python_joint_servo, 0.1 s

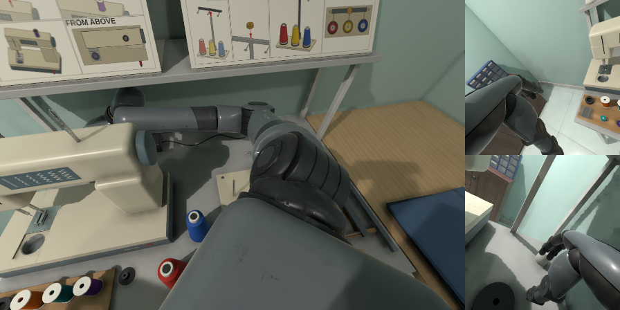R joints 34 58 -35 104 55 -46 23, 667 -204 57, 17 19 -97, 90 37 24, 66, tips 17 5 124, 27 88 125, 6 88 125, -13 40 67. L joints -9 83 58 127 -87 99 -145, 360 299 319, 6 -4 -100, -100 -7 -5, 96, tips 17 13 122, 29 -106 123, 6 -107 125, -18 -107 121. Torso joints 535. Base. Head -60 50. Camera 89 -67 505, 32 -55 -77, -87 -50 0
right.servo_j([0.587, 1.013, -0.613, 1.807, 0.958, -0.799, 0.405])
right.gripper.move(0.066)
right.move_thumb(0.017, 0.005, 0.124)
right.move_index(0.027, 0.088, 0.125)
right.move_middle(0.006, 0.088, 0.125)
right.move_ring(-0.013, 0.040, 0.067)
left.servo_j([-0.156, 1.455, 1.009, 2.216, -1.518, 1.731, -2.530])
left.gripper.move(0.096)
left.move_thumb(0.017, 0.013, 0.122)
left.move_index(0.029, -0.106, 0.123)
left.move_middle(0.006, -0.107, 0.125)
left.move_ring(-0.018, -0.107, 0.121)
torso.move(0.535)
base.move(0.000, 0.000, 0.000)
head.move(-1.046, 0.875)

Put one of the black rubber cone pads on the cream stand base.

right.servo_j([0.588, 1.052, -0.610, 1.826, 1.087, -0.780, 0.264])
right.gripper.move(0.069)
right.move_thumb(0.017, 0.004, 0.124)
right.move_index(0.027, 0.090, 0.125)
right.move_middle(0.006, 0.089, 0.125)
head.move(-1.043, 0.875)
